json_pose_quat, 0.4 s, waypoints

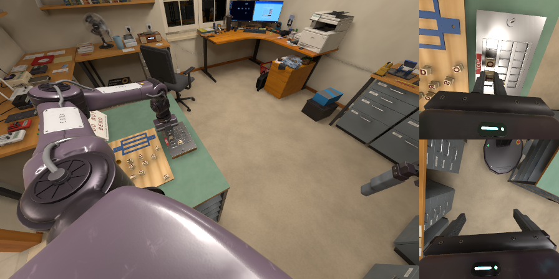R 386 -217 380, 0 0 -100, 0 100 0, 110. L 416 526 75, 0 0 -100, 89 -46 0, 18. Base. Head 35 50. Camera 117 46 662, 52 37 -77, 57 -82 0
{"right": {"position": [0.386, -0.217, 0.380], "rotation": [0.001, 0.000, -1.000, 0.000], "gripper": 0.110}, "left": {"position": [0.416, 0.526, 0.075], "rotation": [0.002, 0.855, 0.519, -0.001], "gripper": 0.018}, "base": [0.000, 0.000, 0.000], "head": [0.612, 0.873]}

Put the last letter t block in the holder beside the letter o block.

{"right": {"position": [0.387, -0.217, 0.380], "rotation": [0.000, 0.000, -1.000, 0.000]}, "left": {"position": [0.418, 0.527, 0.062], "rotation": [0.002, 0.857, 0.515, 0.003], "gripper": 0.010}, "head": [0.610, 0.873]}
